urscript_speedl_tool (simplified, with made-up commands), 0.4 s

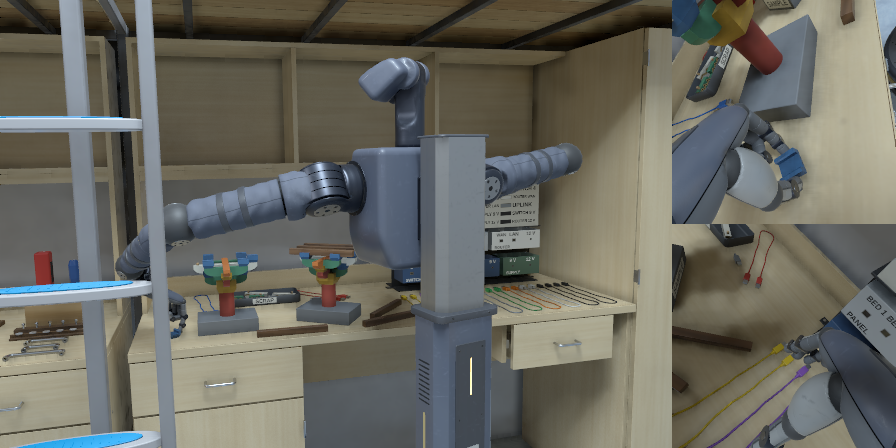R 316 321 1757, -10 96 -25, -67 12 73, 96, tips 15 -12 123, 21 106 124, 4 106 125, -13 107 122, -28 104 102. L -462 456 1479, 0 100 0, -71 0 -71, 16, tips 15 -25 124, 15 -67 126, 6 -43 74, -10 -40 66, -21 -39 59. Base. Camera 478, 0 11 99, 100 2 0

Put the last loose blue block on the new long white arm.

right: speedl(in_tool([0.000, 0.000, 0.000, 0.00, 0.00, 0.00]), a=5)
right: rq_move(0)
right: set_thumb([0.000, 0.000, 0.000])
right: set_index([0.000, 0.000, 0.000])
right: set_middle([0.000, 0.000, 0.000])
right: set_ring([0.000, 0.000, 0.000])
right: set_little([0.000, 0.000, 0.000])
left: speedl(in_tool([0.000, 0.000, -0.007, 0.00, 0.00, 0.00]), a=5)
left: rq_move(254)
left: set_thumb([0.002, -0.011, -0.002])
left: set_index([0.003, 0.006, -0.004])
left: set_middle([0.000, 0.000, -0.007])
left: set_ring([0.000, -0.001, -0.006])
left: set_little([-0.001, 0.000, -0.008])
set_base([0.000, 0.000, 0.000])
